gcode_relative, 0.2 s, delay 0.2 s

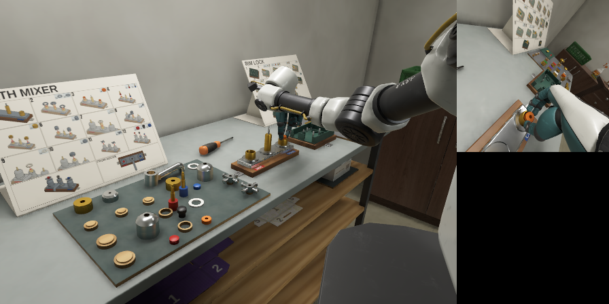R 359 -777 74, 1 -1 -100, -12 -99 1, 17, tips 16 29 124, 24 61 125, 6 61 125, -10 42 60, -22 40 55. Base. Camera 165 221 434, 34 -85 -39, -93 -37 2

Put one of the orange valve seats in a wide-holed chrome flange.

G91 G1 X0.0 Y0.0 Z0.0 A0.0 B0.0 C0.0 S15.5
M100 (thumb) 0.3 -3.5 0.4
M100 (middle) -0.5 2.5 1.4
